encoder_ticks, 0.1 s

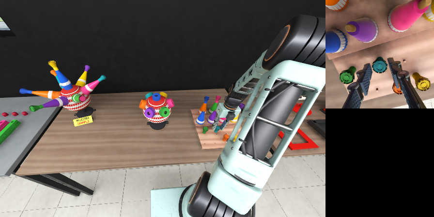R joints 39 33 8 110 -7 37 -25, 420 -251 44, 0 0 -100, -5 -100 0, 40. Torso joints 342. Base. Camera 1 129 661, 70 -5 -71, -7 -100 0
2496,2424,2138,3298,1972,2473,1766,40,342,0,0,2048

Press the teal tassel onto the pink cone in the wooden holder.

2490,2430,2133,3301,1967,2463,1772,16,342,0,0,2048
